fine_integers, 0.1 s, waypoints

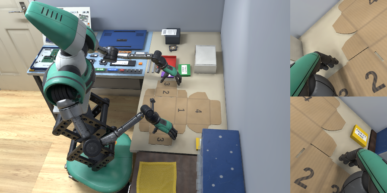R 492 -202 837, -12 1 -99, 99 -13 -12, 96, tips 15 -12 123, 21 106 124, 4 106 125, -13 107 122, -28 104 102. L 547 210 836, -11 1 -99, -99 13 11, 96, tips 15 12 123, 21 -106 124, 4 -106 125, -13 -107 122, -28 -104 102. Base. Camera 505 -1159 2170, -7 68 -73, 100 1 -9
49241,-20242,83660,-22947,-20220,1280,9600,1501,-1207,12306,2111,10568,12423,396,10636,12531,-1253,10673,12161,-2815,10439,10221,54744,20951,83573,20215,-23010,-1280,9600,1501,1200,12308,2111,-10567,12423,400,-10620,12530,-1256,-10690,12154,-2815,-10437,10222,0,0,0

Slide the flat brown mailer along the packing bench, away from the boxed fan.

49332,-20058,82077,-22912,-20287,1257,9600,1492,-1200,12307,2113,10562,12425,393,10631,12533,-1256,10665,12164,-2816,10434,10224,54739,21050,82101,20283,-23034,-1188,9600,1501,1198,12308,2111,-10566,12423,400,-10620,12530,-1256,-10690,12154,-2816,-10437,10222,-4,41,3
